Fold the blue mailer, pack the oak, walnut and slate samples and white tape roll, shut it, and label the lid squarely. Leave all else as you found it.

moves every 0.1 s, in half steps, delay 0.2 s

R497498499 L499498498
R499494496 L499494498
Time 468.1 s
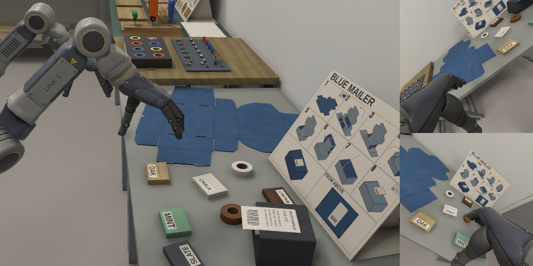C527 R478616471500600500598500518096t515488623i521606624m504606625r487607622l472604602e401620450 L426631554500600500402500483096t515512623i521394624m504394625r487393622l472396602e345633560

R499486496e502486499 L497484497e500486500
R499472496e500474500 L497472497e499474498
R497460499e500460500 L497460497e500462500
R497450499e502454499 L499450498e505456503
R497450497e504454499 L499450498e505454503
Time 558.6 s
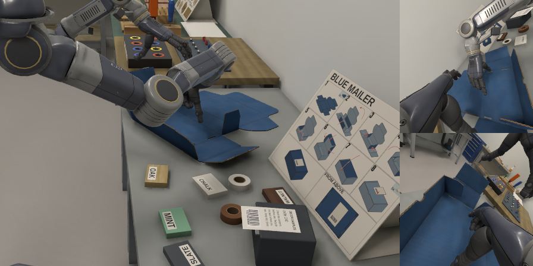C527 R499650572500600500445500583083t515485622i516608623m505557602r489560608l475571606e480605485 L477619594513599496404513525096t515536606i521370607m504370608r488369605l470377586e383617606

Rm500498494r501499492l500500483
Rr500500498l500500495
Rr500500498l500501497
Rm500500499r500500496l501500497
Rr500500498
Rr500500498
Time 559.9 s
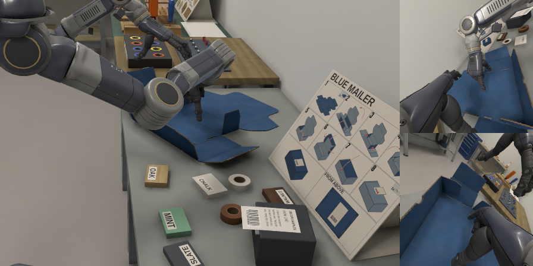C527 R501647570500600500452500588063t515493624i515599625m506544574r490540566l479539559e480606481 L477619595513599496404514525096t515534609i521373610m504372611r488372607l471382591e383617606

R511468455500540500500t500504493i500496492 L523516459504520513500i500505503m500505503r500504503
R503478451500542500500t500502495i500497493e495514439 L532530448507526517500t500496502m500503502
R498486446500542500500t500502498i500499500 L534544447507530515500t500502500m500502501
R492490442500542500500t500507497i500495500m500500498r500500498l500500499 L530558455505532509500t500495501i500508503m500505501
R487494441500542500500t500502499i500498499m501500500r500500499l500500501 L521572466501532504500t500502499i501500500m500501500e520502483
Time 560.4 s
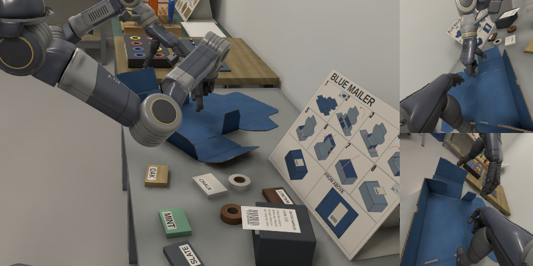C527 R504638559500600500488500599039t515509616i515583614m506544574r490540566l479539559e480609466 L481623587504600498407505537096t515520618i521386619m504385620r488385617l472389598e390613605

R486498442498540501500t500504500i500495498m500500499r500500498l500500499 L515580474500530500500t500496501i500501501m500501501
R486498442498540501500t500506500i501494498m500500497r500500497l500500497 L513582481499526498500t500489503i500503501m500502501
R487498441500542500500t500507499i501494498l501500497 L508582487499518498500t500500501i500498499m500499500
R487498441500542500500t500496497i500505499m500500502r500500502l500500502 L502580493500508500500t500503499i500497499
R482500438498540501500r500500502l500500502 L499566496500504500500t500507498
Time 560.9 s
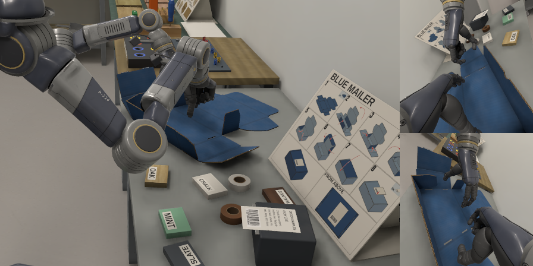C527 R502637543500600500526500596030t515515615i515577613m506544573r490540564l479539558e473617450 L487642578500600500422500562096t515516620i521390621m504388622r488386617l472389598e396614600

R477502434498540501500i499507501r500500502e457526465 L497550499
R469506428500540500500r500500501l500500501e445532465 L496536501
R462510426500540500500e435538468 L497528499
R463510438498532501500e441534479 L497526499
R470508453498524501500e452524488 L498522501
